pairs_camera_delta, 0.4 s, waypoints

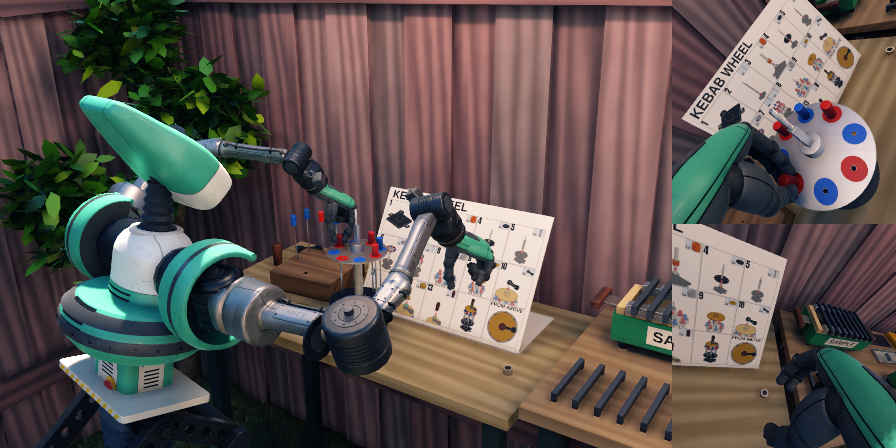R 261 114 1477, -2 87 50, 92 -17 34, 45, tips 15 17 124, 24 76 125, 7 77 125, -10 40 66, -21 39 60. L 10 31 1754, -2 95 31, -94 9 -33, 8, tips 13 -33 125, 20 -56 126, 4 -55 125, -10 -40 66, -21 -39 60. Base. Camera 888, -5 -93 -36

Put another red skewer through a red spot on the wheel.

R: position x=+0 y=+0 z=+0 grip=-1 thumb thumb_x=+0 thumb_y=+0 thumb_z=+0 index index_x=+0 index_y=+0 index_z=+0 middle middle_x=+0 middle_y=+0 middle_z=+0 ring ring_x=+0 ring_y=+0 ring_z=+0 little little_x=+0 little_y=+0 little_z=+0 | L: position x=+0 y=-2 z=+0 grip=+1 thumb thumb_x=+0 thumb_y=+1 thumb_z=+0 index index_x=+0 index_y=-1 index_z=+0 middle middle_x=+0 middle_y=-1 middle_z=+0 ring ring_x=+1 ring_y=+0 ring_z=+0 little little_x=+0 little_y=+0 little_z=+0 | base forward=+0 left=+0 turn_left=+0.0
